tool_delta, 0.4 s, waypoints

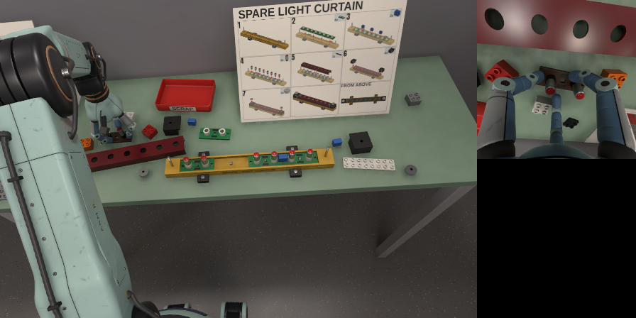R -396 699 539, -4 100 -3, -97 -4 24, 46, tips 0 -31 146, 27 15 146, -27 15 147. Base. Camera 722, -6 85 53, 100 7 0

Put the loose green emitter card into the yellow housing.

R501501477500500500502t500500500i500500500m499501500 B500500500
